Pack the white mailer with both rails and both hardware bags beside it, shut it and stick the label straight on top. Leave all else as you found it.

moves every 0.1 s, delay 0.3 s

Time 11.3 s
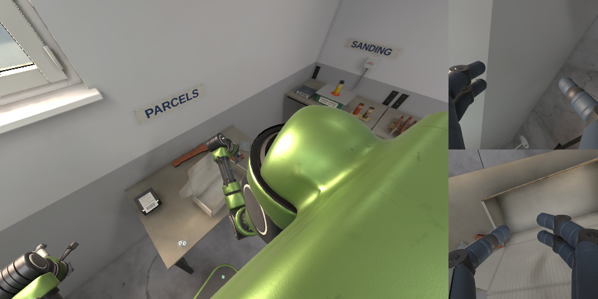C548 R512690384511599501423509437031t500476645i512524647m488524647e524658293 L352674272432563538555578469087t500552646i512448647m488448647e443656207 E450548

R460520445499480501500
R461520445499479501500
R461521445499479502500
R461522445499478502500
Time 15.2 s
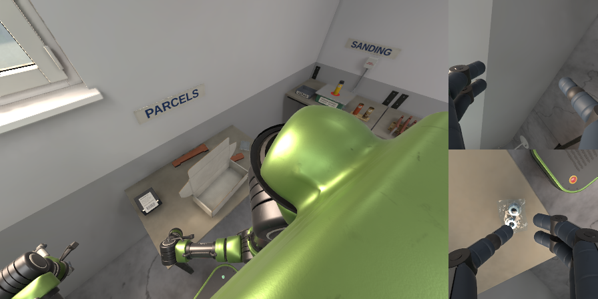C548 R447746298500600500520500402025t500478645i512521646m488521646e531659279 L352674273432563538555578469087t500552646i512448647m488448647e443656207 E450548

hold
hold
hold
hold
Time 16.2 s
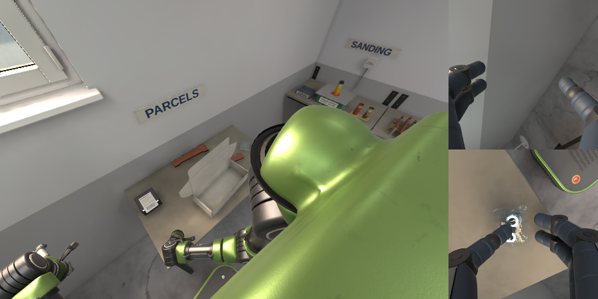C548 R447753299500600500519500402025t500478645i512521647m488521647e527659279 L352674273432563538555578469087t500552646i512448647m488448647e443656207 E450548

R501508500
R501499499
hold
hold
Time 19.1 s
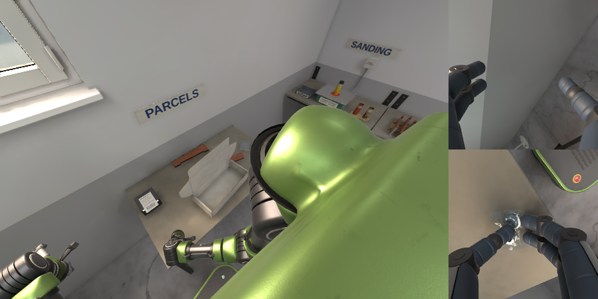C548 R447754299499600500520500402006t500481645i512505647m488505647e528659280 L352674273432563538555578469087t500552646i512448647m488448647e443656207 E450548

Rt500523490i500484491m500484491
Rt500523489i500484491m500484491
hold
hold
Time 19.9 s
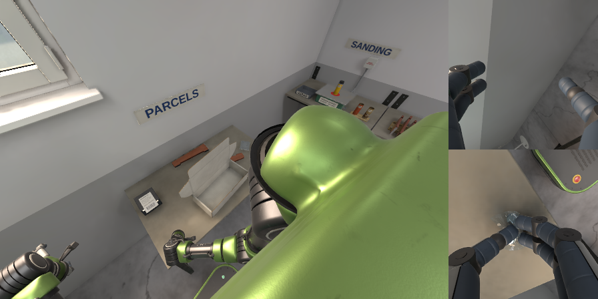C548 R447755299499600500520500402000t500485644i512500645m488500645e528659279 L352673273432563538555578469087t500552646i512448647m488448647e443656207 E450548

hold
hold
hold
hold
hold
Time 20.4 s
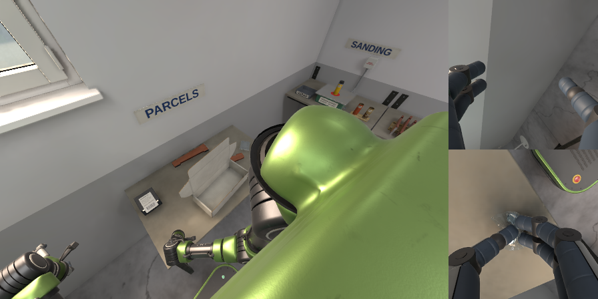C548 R447754299499600500520500402000t500485644i512500645m488500645e528659279 L352674273432563538555578469087t500552646i512448647m488448647e443656207 E450548

hold
hold
R504494504500503499500
R509485511500506499500
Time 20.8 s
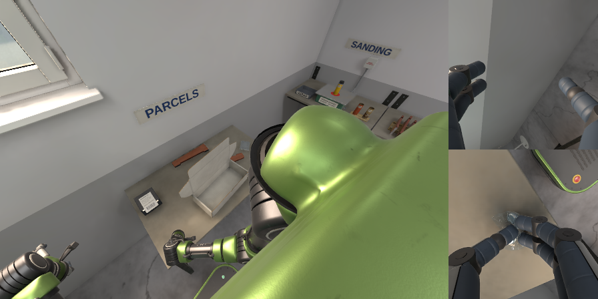C548 R447754299499600500520500402000t500485644i512500645m488500645e528659279 L352674273432563538555578469087t500552646i512448647m488448647e443656207 E450548

R515472522501510499500
R521462531501512499500
R527457538501514498500
R529456541501516498500
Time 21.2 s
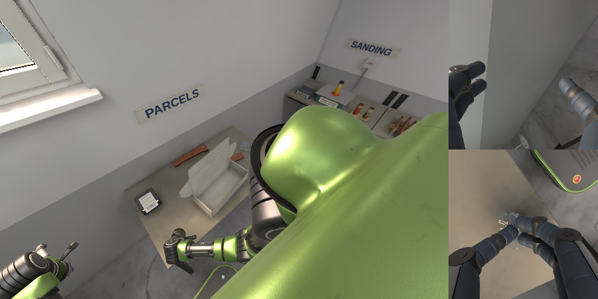C548 R449750302500600500515500401000t500486644i512500645m488500645e530659279 L352674273432563538555578469087t500552646i512448647m488448647e443656207 E450548

R530456542501517498500
R530457543501518498500
R531459545501519498500
R533463546502520499500
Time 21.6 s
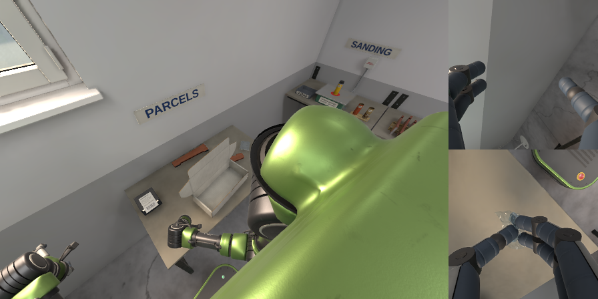C548 R458736316502600500497500400000t500486644i512500645m488500645e537658277 L352673273432563538555578469087t500552646i512448647m488448647e443656207 E450548

R535469548502521500500
R538476550501521500500
R540485553501521501500
R540492554500520501500
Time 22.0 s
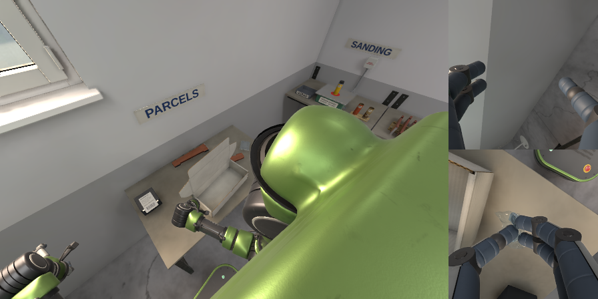C548 R469723331503600500474501403000t500486644i512500645m488500645e539658274 L352674273432563538555578469087t500552646i512448647m488448647e443656207 E450548

R540500554500519502500
R539505551500517502500
R532509542501514501500
R523509530501511501500
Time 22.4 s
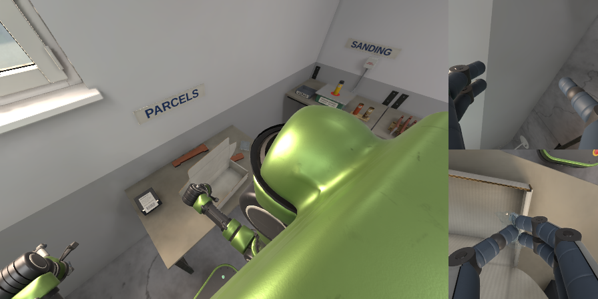C548 R482719349501600499452500412000t500486644i512500645m488500645e535659274 L352673273432563538555578469087t500552646i512448647m488448647e443656207 E450548

R513507517
hold
hold
hold
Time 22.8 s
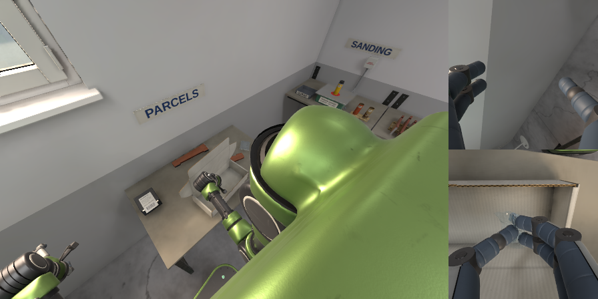C548 R491722361499600499441499420000t500486644i512500645m488500645e531659277 L352673273432563538555578469087t500552646i512448647m488448647e443656207 E450548

hold
hold
hold
hold
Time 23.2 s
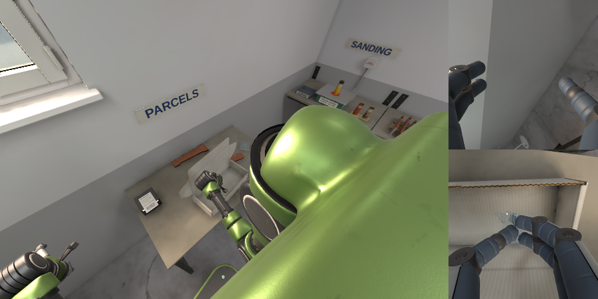C548 R491723362499600500440499420000t500486644i512500645m488500645e531659278 L352673273432563538555578469087t500552646i512448647m488448647e443656207 E450548

hold
hold
hold
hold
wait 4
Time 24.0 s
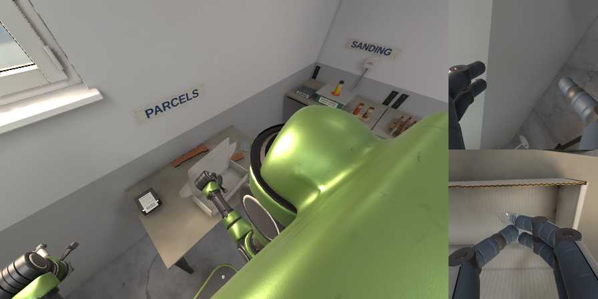C548 R491723362499600500440499420000t500486644i512500645m488500645e531659278 L352673273432563538555578469087t500552646i512448647m488448647e443656207 E450548

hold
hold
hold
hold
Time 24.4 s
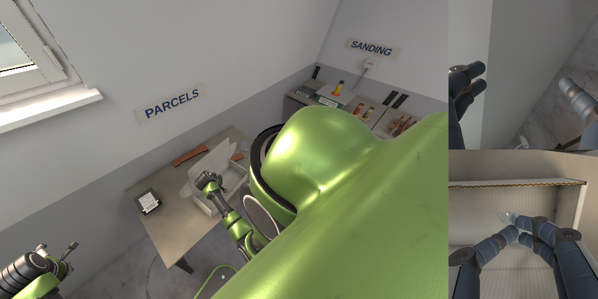C548 R491723362499600500440499420000t500486643i512500645m488500645e531659277 L352673273432563538555578469087t500552646i512448647m488448647e443656207 E450548

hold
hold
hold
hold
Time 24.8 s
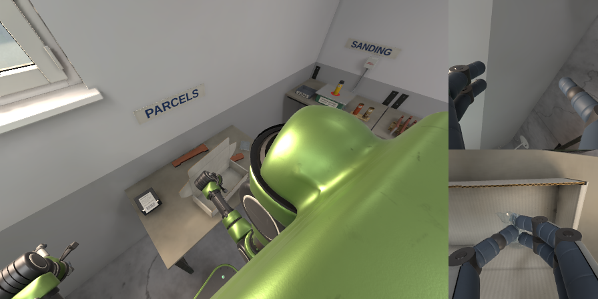C548 R491723362499600500440499420000t500486643i512500645m488500645e531659277 L352673273432563538555578469087t500552646i512448647m488448647e443656207 E450548

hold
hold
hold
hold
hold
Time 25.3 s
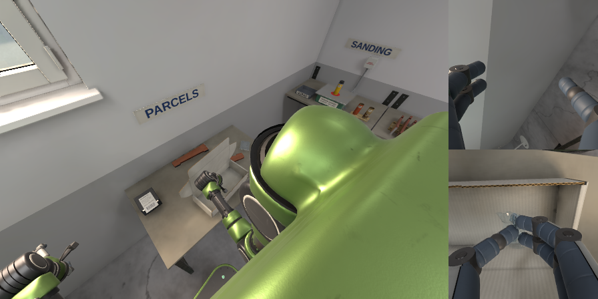C548 R491723362499600500440499420000t500486643i512500645m488500645e531659278 L352673273432563538555578469087t500552646i512448647m488448647e443656207 E450548

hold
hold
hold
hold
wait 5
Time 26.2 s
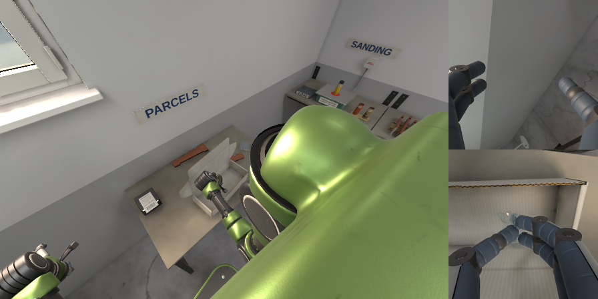C548 R491723362499600500440499420000t500486643i512500645m488500645e531659278 L352673273432563538555578469087t500552646i512448647m488448647e443656207 E450548

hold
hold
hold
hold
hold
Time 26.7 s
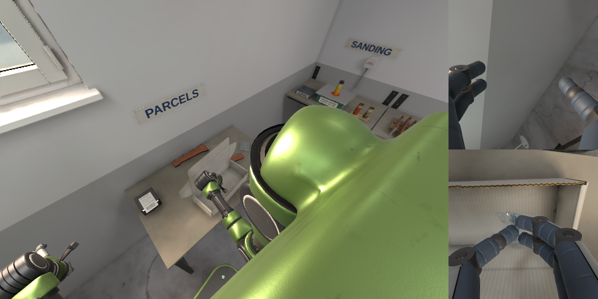C548 R491723362499600500440499420000t500486643i512500645m488500645e531659277 L352673273432563538555578469087t500552646i512448647m488448647e443656207 E450548

R501511497
R501523495
R501537493
R500544493500501500500
R500544494
R500539496
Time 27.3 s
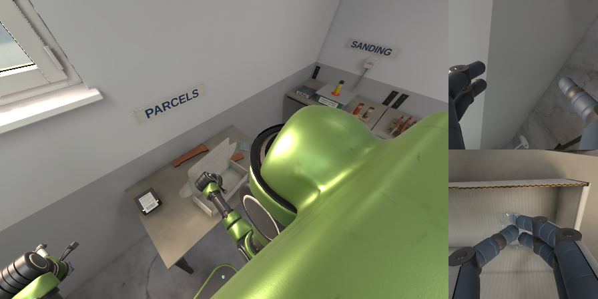C548 R491727361499600499440499420000t500486643i512500645m488500645e531659278 L352673273432563538555578469087t500552646i512448647m488448647e443656207 E450548

R500534498
R501532498
R501530499
R501526499t500519491i500485492
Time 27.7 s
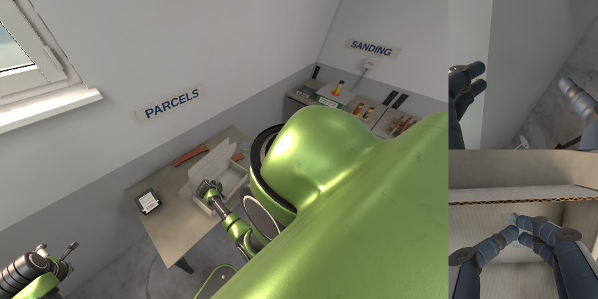C548 R491742359500600499440499420000t500486643i512500645m488500645e529659280 L352673273432563538555578469087t500552646i512448647m488448647e443656207 E450548

R500517499t500512494i500494495m500494495
R501508499t500499500i500511500m500511500
Rt500489502i500522501m500518501
Rt500485503i500522502m500522502
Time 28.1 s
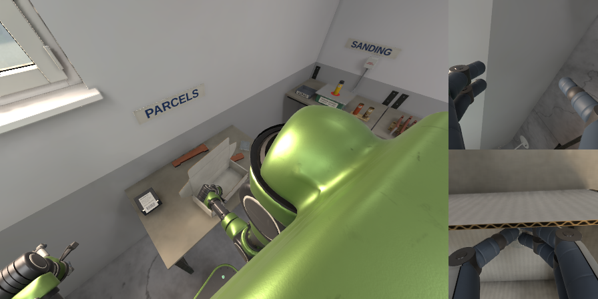C548 R491752359500600499439499420000t500486643i512501645m488500645e527659283 L352673273432563538555578469087t500552646i512448647m488448647e443656207 E450548

Ri500518502m500519502
Ri500509500m500511500
Rt500496501i500503500
Ri500501500m500501500
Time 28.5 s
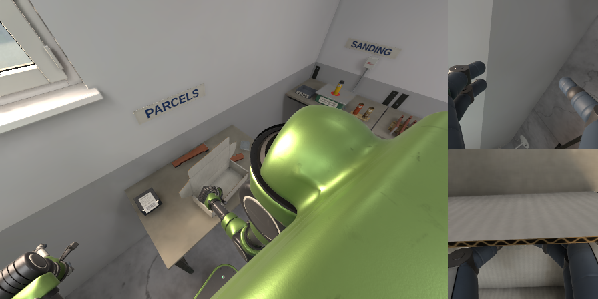C548 R491753359499600499440499420024t500477645i512520646m488518646e527659283 L352673273432563538555578469087t500552646i512448647m488448647e443656207 E450548

hold
hold
hold
hold
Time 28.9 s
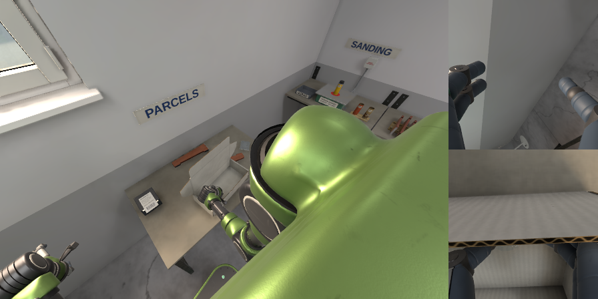C548 R491753359500600500440499420035t500473646i512525647m488525647e527659283 L352674273432563538555578469087t500552646i512448647m488448647e443656207 E450548

Rt500500499
Rt500501500
hold
hold
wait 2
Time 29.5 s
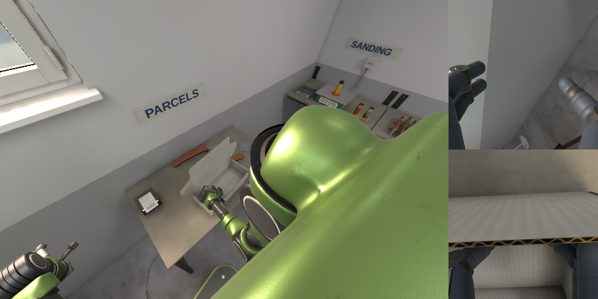C548 R491753359500600500440499420034t500473646i512525647m488525647e527659283 L352673273432563538555578469087t500552646i512448647m488448647e443656207 E450548

hold
R498492501
R495485504
R489481509502498502500
R482482515503497504500
R476486519504496506500
R472490522505495507500
R471494520505495507500
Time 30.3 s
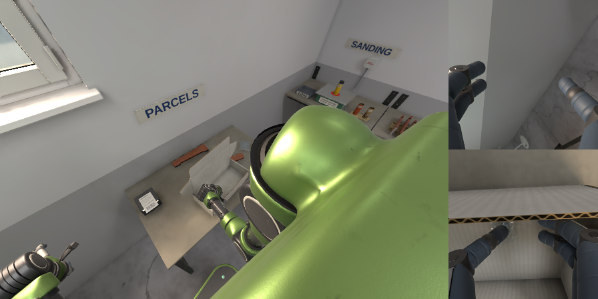C548 R489749361499600500440500420034t500473646i512525647m488525647e527659283 L352673273432563538555578469087t500552646i512448647m488448647e443656207 E450548

R473496516504495506500
R477497506503497504500
R481498497502498503500
R484498490
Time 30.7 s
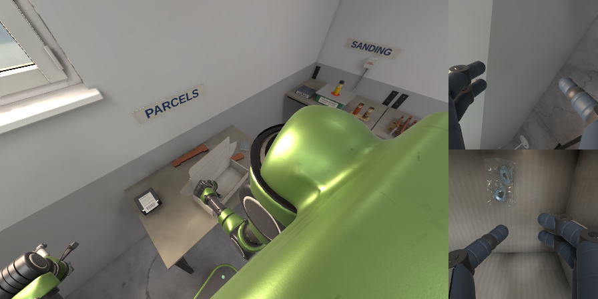C548 R479746368491599505445500417034t500473646i512525647m488525647e523658287 L352673273432563538555578469087t500552646i512448647m488448647e443656207 E450548

R484499485
R481499480
R476499476
R472499473
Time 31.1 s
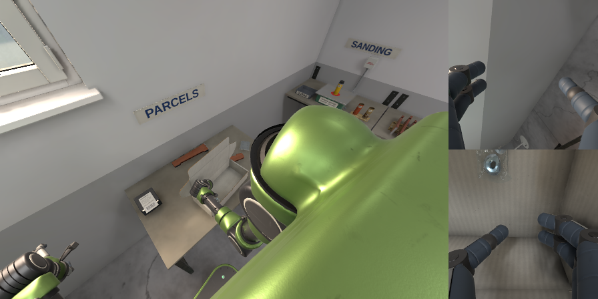C548 R472745368488599507447500415034t500473646i512525647m488525647e522658287 L352673273432563538555578469087t500552646i512448647m488448647e443656207 E450548

R470499471
R470499471
R470499470
R470499470
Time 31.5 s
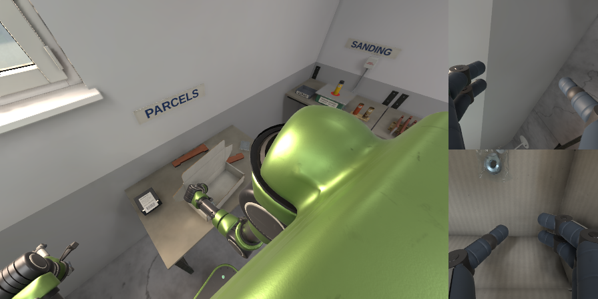C548 R464745360488599507447500415034t500473646i512525647m488525647e521658287 L352673273432563538555578469087t500552646i512448647m488448647e443656207 E450548

R470499470
R470499471
R470499472
R474499474
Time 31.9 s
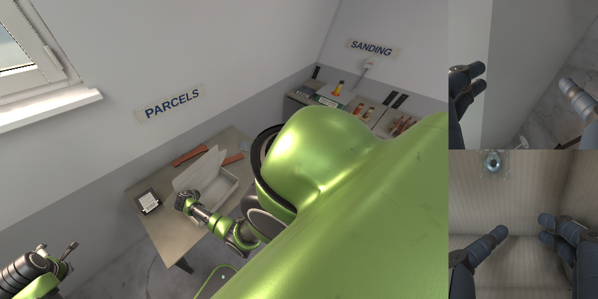C548 R454745350488599508447500415034t500473646i512525647m488525647e518658287 L352673273432563538555578469087t500552646i512448647m488448647e443656207 E450548

R479498478
R491493488
R503485496
R514472500499499500500
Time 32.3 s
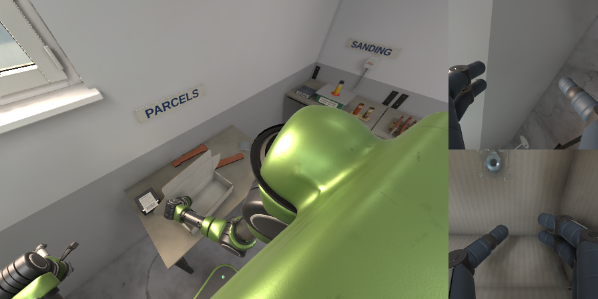C548 R444745341488599508447500415034t500473646i512525647m488525647e513657287 L352674273432563538555578469087t500552646i512448647m488448647e443656207 E450548

R522463500499498499500t500496500i500504500m500504500
R535464506498495498500t500488500i500512500m500513500
R548471515498491497500t500480500i500520500m500521500
R558479522498489497500t500479500i500521500m500521500
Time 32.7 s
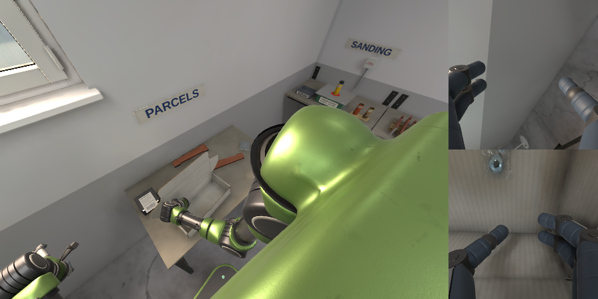C548 R445739339488599507447499415034t500473646i512525647m488525647e519658284 L352674273432563538555578469087t500552646i512448647m488448647e443656207 E450548

R562483525498488497500
R563485525498489497500
R564485525499489497500
R564486524499490497500
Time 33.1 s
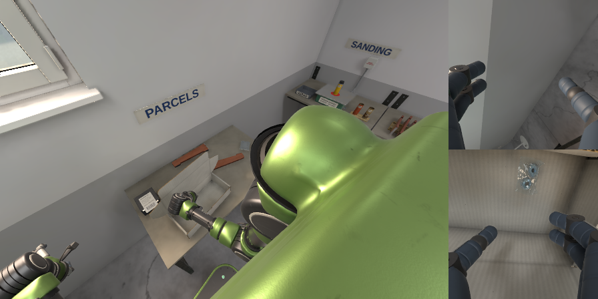C548 R460730344490599503456498410074t500454646i512545647m488545647e531659279 L352673273432563538555578469087t500552646i512448647m488448647e443656207 E450548

R564487523500491496500m500501500
R564488523500492496500
R565489523501492497500
R565490523501493497500
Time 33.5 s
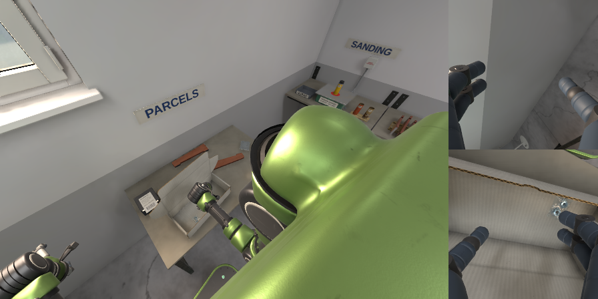C548 R481725352493600500468497405083t500449646i512549647m488549647e537658271 L352673273432563538555578469087t500552646i512448647m488448647e443656207 E450548

R565491522501494497500
R564492522501494497500
R562493521501495497500
R552495518501496497500
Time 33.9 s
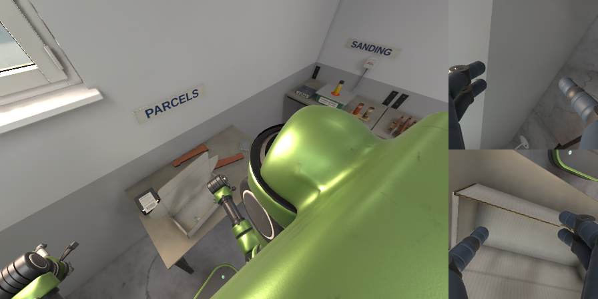C548 R503721361496600499476498403083t500449646i512549647m488549647e535658265 L352673273432563538555578469087t500552646i512448647m488448647e443656207 E450548

R539496513501497498500
R523498507
R511499503500499499500
hold
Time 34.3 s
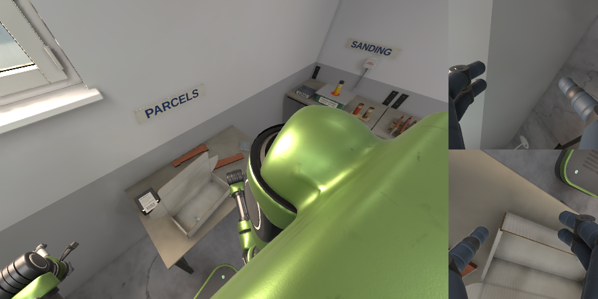C548 R522719368498600500481499402083t500449646i512549647m488549647e531658265 L351673273432563538555578469087t500552646i512448647m488448647e443656207 E450548

hold
R500499499
hold
hold
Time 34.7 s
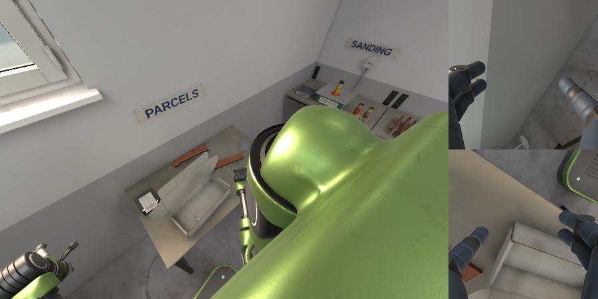C548 R526719369500600500483500402083t500449646i512549647m488549647e531658266 L351673273432563538555578469087t500552646i512448647m488448647e443656207 E450548

hold
B502494501
B504484502
B507472503
B510462504
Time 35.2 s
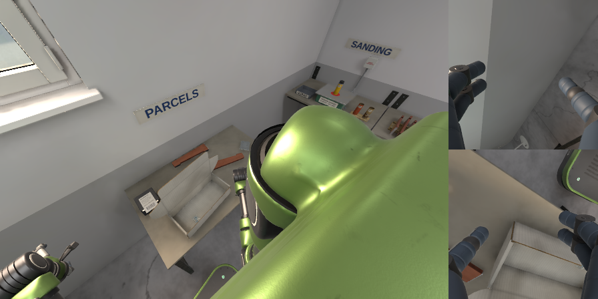C548 R526719370500600500483500402083t500449646i512549647m488549647e531658267 L352674273432563538555578469087t500552646i512448647m488448647e443656208 E450548

B513453505
B515446506
B517441507
B518439507
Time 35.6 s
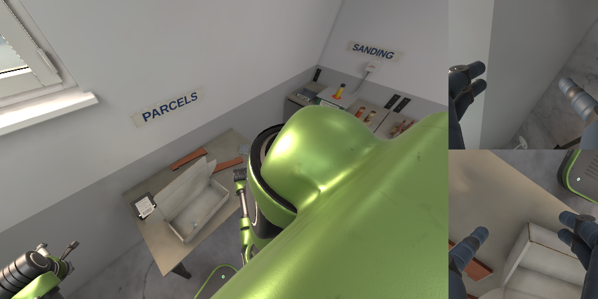C548 R527719370500600500483500402083t500449646i512549647m488549647e531658268 L352674274432563538555578470087t500552646i512448647m488448647e443656209 E450548

B517439507
B516441507
B515444506
B514450505
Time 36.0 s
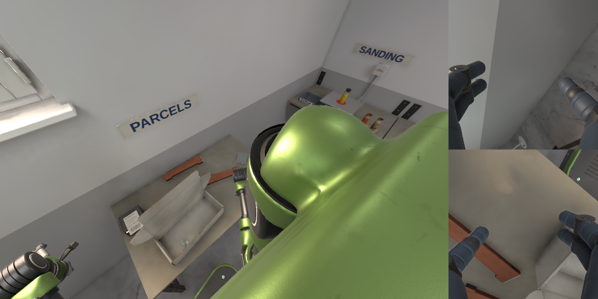C548 R526719369500600500483500402083t500449646i512549647m488549647e531658266 L351674273432563538555578469087t500552646i512448647m488448647e442656207 E450548

B511458505
B509468504
B506479502
B503490501
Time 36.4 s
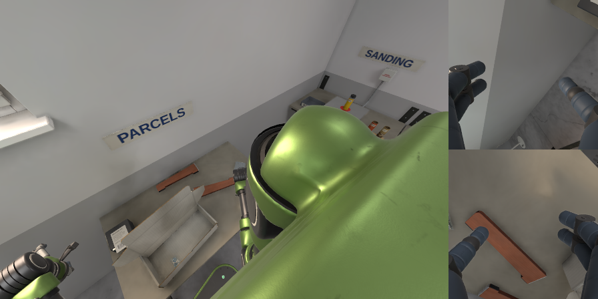C548 R526719368499600499483499402083t500449646i512549647m488549647e530658264 L351673272432563538555578469087t500552646i512448647m488448647e442656205 E450548

B503494501
B508487502
B516475503
B523463504
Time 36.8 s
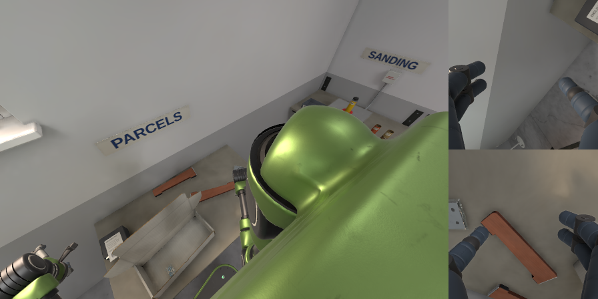C548 R526719368500600500483500402083t500449646i512549647m488549647e530658265 L351673272432563538555578469087t500552646i512448647m488448647e442656206 E450548

B528454505
B532448506
B534446507
B534447507
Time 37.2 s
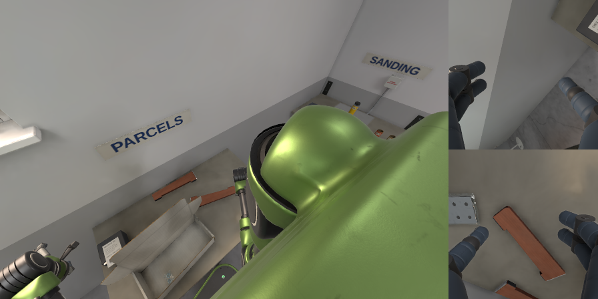C548 R527719371500600500483500402083t500449646i512549647m488549647e531658269 L352673274432563538555578470087t500552646i512448647m488448647e443657210 E450549

B531450506
B527456505
B522464505
B516474503
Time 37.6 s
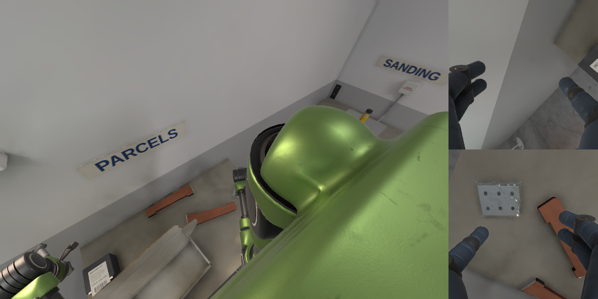C548 R526719368500600499483499402083t500449646i512549647m488549647e530658264 L351673272432563538555578469087t500552646i512448647m488448647e442656206 E450548

B509485502
hold
hold
hold
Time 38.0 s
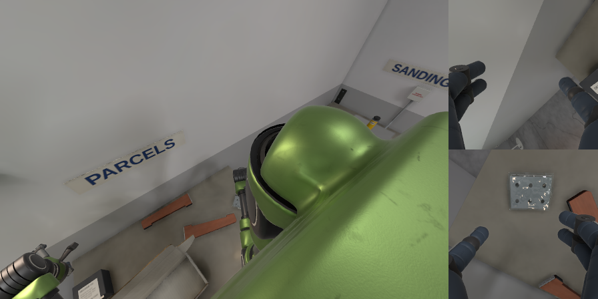C548 R526719368499600499483499402083t500449646i512549647m488549647e530658263 L351673271432563537555578469087t500552646i512448647m488448647e442656204 E450548

hold
hold
hold
hold
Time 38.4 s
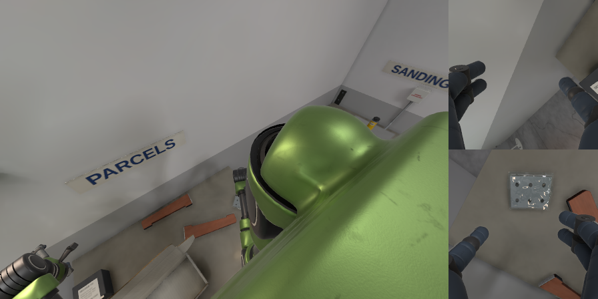C548 R527718370500600500483500402083t500449646i512549647m488549647e531658268 L352673273432563538555578470087t500552646i512448647m488448647e443657209 E450548

hold
hold
hold
hold
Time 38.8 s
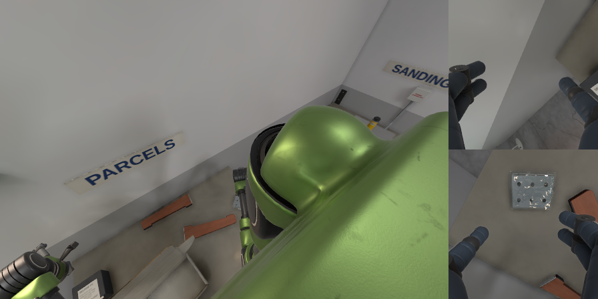C548 R526719369500600499483499402083t500449646i512549647m488549647e531658265 L351673272432563538555578469087t500552646i512448647m488448647e442656206 E450548

hold
E501501
E516508
E545523
